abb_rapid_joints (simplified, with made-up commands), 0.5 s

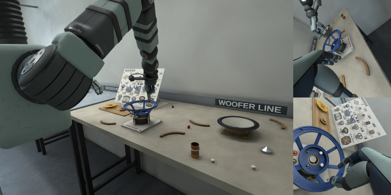R joints 136 5 27 101 1 -5 -35, 543 -5 152, 4 3 -100, 71 70 5, 14, tips 13 21 104, 13 57 105, 5 37 62, -8 34 55. L joints 155 75 32 109 57 -37 -118, 411 321 172, 1 0 -100, -34 94 -1, 81, tips 13 18 100, 17 -93 103, 3 -97 101, -11 -97 98. Torso joints 741. Base. Camera -46 -558 351, 70 68 -23, 68 -73 -7
T_ROB_R: MoveAbsJ [135.7,5.1,27.4,100.7,1.3,-4.6,-34.8], v10, fine, tool0;
T_ROB_R: g_MoveTo 13.8;
T_ROB_R: Set_thumb [12.8,20.5,104.5];
T_ROB_R: Set_index [13.1,57.2,105.5];
T_ROB_R: Set_middle [5.1,36.6,62.1];
T_ROB_R: Set_ring [-8.2,33.6,55.1];
T_ROB_L: MoveAbsJ [154.9,74.9,32.1,109.5,57.1,-36.9,-118.1], v10, fine, tool0;
T_ROB_L: g_MoveTo 80.6;
T_ROB_L: Set_thumb [12.7,17.6,99.8];
T_ROB_L: Set_index [17.2,-93.1,102.5];
T_ROB_L: Set_middle [3.1,-96.9,101.4];
T_ROB_L: Set_ring [-10.6,-97.1,98.4];
Set_torso [740.8];
Set_base [0.0,0.0,0.0];

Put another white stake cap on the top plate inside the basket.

T_ROB_R: MoveAbsJ [141.3,21.5,13.3,113.1,-5.7,-3.8,-51.4], v300, fine, tool0;
T_ROB_R: g_MoveTo 13.5;
T_ROB_R: Set_thumb [12.8,20.8,104.5];
T_ROB_R: Set_index [13.0,57.3,105.5];
T_ROB_R: Set_middle [4.8,36.8,61.7];
T_ROB_R: Set_ring [-8.2,33.6,55.2];
T_ROB_L: MoveAbsJ [154.9,74.9,32.1,109.3,57.2,-37.0,-118.3], v10, fine, tool0;
T_ROB_L: Set_thumb [12.2,17.1,100.0];
T_ROB_L: Set_index [18.1,-96.5,100.2];
T_ROB_L: Set_middle [3.2,-96.3,101.0];
T_ROB_L: Set_ring [-10.6,-97.7,98.1];
Set_base [0.2,0.0,0.0];
